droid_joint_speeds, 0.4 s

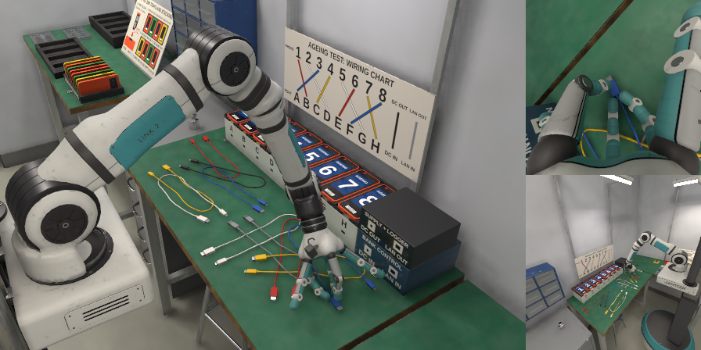R joints -5 56 99 -55 50 -32, 559 -112 21, -7 -64 -77, 9 76 -64, 19, tips 0 -18 147, 111 -36 131, 11 13 146, -11 13 146, -111 -36 130. Torso joints 737. Base. Camera 50 -676 861, 41 71 -57, 86 -51 -1

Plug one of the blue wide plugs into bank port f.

[-0.01, 0.03, -0.02, 0.01, 0.00, 0.01, 0.95, 0.000, 0.011, 0.000, 0.000, 0.000, 0.000, -0.007, -0.011, 0.001, 0.008, -0.011, 0.001, 0.000, 0.000, 0.000, 0.000, 0.000, 0.000, 0.000]
